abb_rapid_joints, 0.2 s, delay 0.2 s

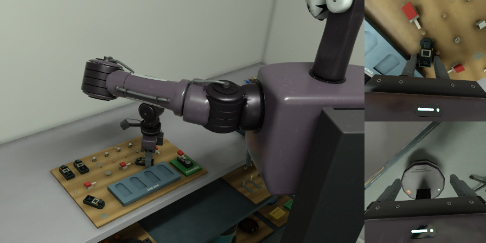R joints -4 2 -29 115 -1 -110 30, 370 -58 41, 0 0 -100, 0 -100 0, 110. L joints 95 67 -122 105 -63 -5 25, 412 351 27, 0 0 -100, 98 -19 0, 38. Torso joints 744. Base. Camera -682 472 888, 83 -17 -53, -15 -99 8
T_ROB_R: MoveAbsJ [-4.2,2.0,-28.7,115.2,-0.8,-110.4,29.5], vmax, fine, tool0;
T_ROB_R: g_MoveTo 110.0;
T_ROB_L: MoveAbsJ [94.8,67.0,-122.2,104.6,-62.7,-5.2,25.2], vmax, fine, tool0;
T_ROB_L: g_MoveTo 37.8;
Set_torso [743.8];
Set_base [0.0,0.0,0.0];

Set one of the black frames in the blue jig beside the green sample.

T_ROB_L: MoveAbsJ [94.8,67.0,-122.2,104.5,-62.7,-5.2,25.1], vmax, fine, tool0;
T_ROB_L: g_MoveTo 22.0;
Set_base [0.1,0.0,0.0];
